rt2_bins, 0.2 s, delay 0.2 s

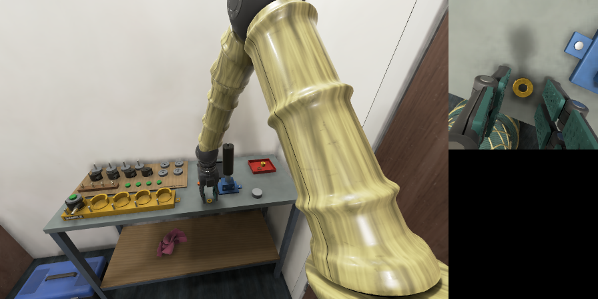R 688 -218 37, 1 0 -100, -15 -99 -1, 40. Head -25 31. Camera 132 -38 618, 78 -36 -51, -42 -91 0

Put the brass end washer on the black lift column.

0 128 128 126 128 128 128 164 128 128
